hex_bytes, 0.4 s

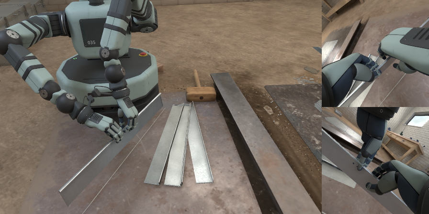R -179 592 679, 40 92 2, 82 -34 -46, 26, tips 13 21 103, 18 58 105, 3 62 105, -10 61 102. L -155 587 720, -29 95 -5, -79 -22 57, 0, tips 14 -39 102, 18 -51 105, 3 -51 104, -10 -49 101. Camera 797, -2 57 82, 100 3 0

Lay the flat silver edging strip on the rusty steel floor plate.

802805865800800800A117F97D480480082F80280080080080080C800800800800800800800FFF800800800800800800800800800800800800
